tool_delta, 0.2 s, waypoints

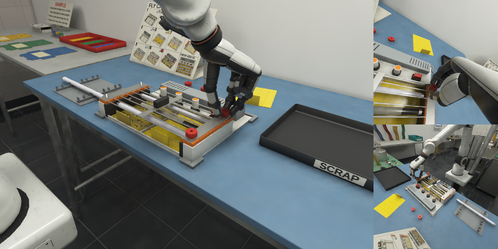R 101 297 593, 0 100 -2, 86 1 51, 17, tips 21 48 176, 34 86 177, 9 86 178, -14 61 79, -31 59 72. Base. Camera 380, 1 50 86, 100 -1 0

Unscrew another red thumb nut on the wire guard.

R500500501500501488486t500513496i499494498m500495498r500500500l501500500 B500500500
